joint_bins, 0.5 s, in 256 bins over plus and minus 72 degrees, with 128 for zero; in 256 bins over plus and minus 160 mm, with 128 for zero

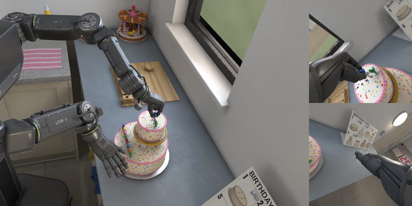R joints 111 39 -122 112 60 -73 105, 545 -180 1130, 0 0 -100, 90 -43 0, 26, tips 58 74 72, 27 109 92, 5 116 97, -17 109 93, -38 93 80. L joints 102 8 -114 64 68 -71 88, 677 55 1154, 4 5 -100, -91 -41 -6, 0, tips 13 -32 105, 13 -48 106, 5 -38 55, -8 -35 50, -18 -34 46. Torso joints 881. Base. Camera 678 -719 1909, -1 75 -67, 98 12 12

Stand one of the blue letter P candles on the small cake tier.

128 128 128 128 128 128 128 83 128 128 128 128 128 128 128 128 128 128 128 128 128 128 128 126 129 128 129 126 130 131 0 128 128 128 128 128 128 128 128 128 128 128 128 128 128 128 128 128 128 128
